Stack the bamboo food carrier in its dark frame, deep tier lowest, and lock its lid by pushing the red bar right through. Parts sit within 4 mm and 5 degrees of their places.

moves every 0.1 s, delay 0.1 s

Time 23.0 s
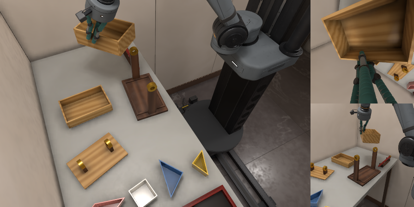C554 R444634427459589519591540511012e533563417

R525499487501519500500
R526499487501518499500
R525500487501518499500
R525500487501518499500
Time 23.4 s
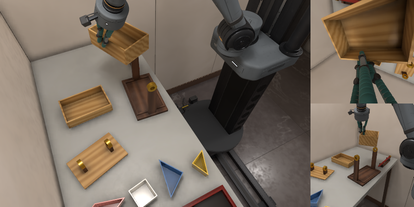C554 R455634421466589530590540485012e538563410

R525500487501518499500
R525499487501518499500
R524500487501517499500
R521502489501514499500
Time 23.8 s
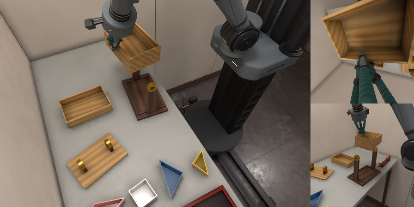C554 R467634415477589539581540458012e541564403

R517505492501512499500
R510508495500507499500
R504509498
R502506500
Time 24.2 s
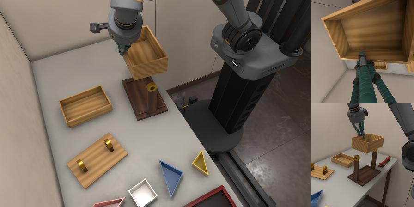C554 R473637412483589542575540447012e541565401

R501501500500500499500
hold
hold
R500503500500500499500
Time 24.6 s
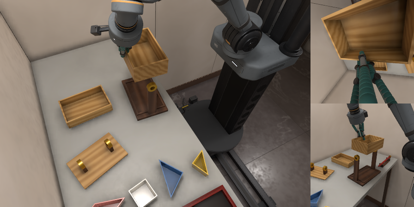C554 R473638412483589542575540446012e541565401

R499508499500501498500
R499512499
R499515499
R501518499
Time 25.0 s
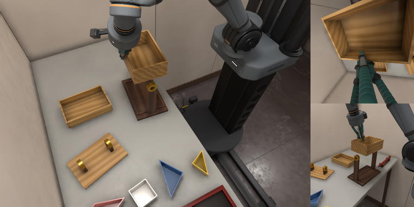C554 R472642411485589542575539446012e539567400

R502522499
R501530500
R500538500
R501543500
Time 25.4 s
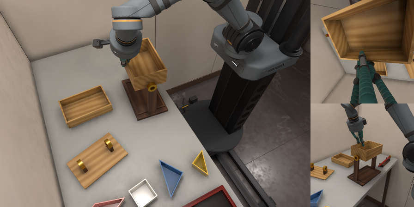C554 R472654411484589542575539446012e537571398

R501544500e490521493
R501544500500500499500
R501543499
R501537499
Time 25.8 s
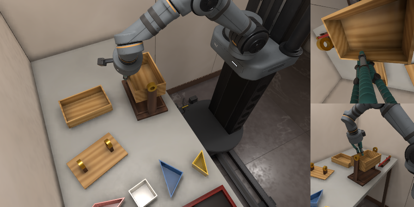C554 R472674411485589543575539446012e532580395

R501529500
R501519501
R501511500
R501505500
